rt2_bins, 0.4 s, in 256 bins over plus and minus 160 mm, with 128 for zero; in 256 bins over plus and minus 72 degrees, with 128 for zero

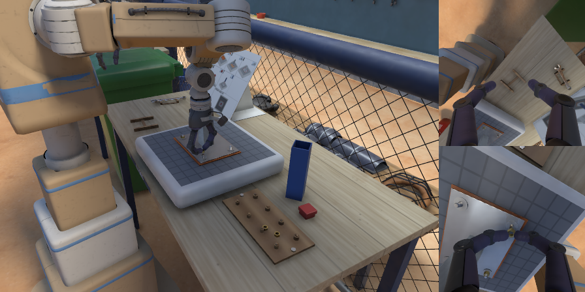R 328 -251 95, 0 0 -100, -97 -26 0, 7, tips 0 -13 129, 0 11 130. L 293 311 252, 0 -1 -100, 84 55 0, 57, tips 0 37 146, 0 -36 146. Base. Camera -156 -947 599, 54 68 -50, 78 -62 -1

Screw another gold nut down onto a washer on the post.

0 128 127 127 128 128 128 255 128 128 128 128 128 128 128 128 128 128 128 128 140 128 128 128 128 128 128 128 128 128
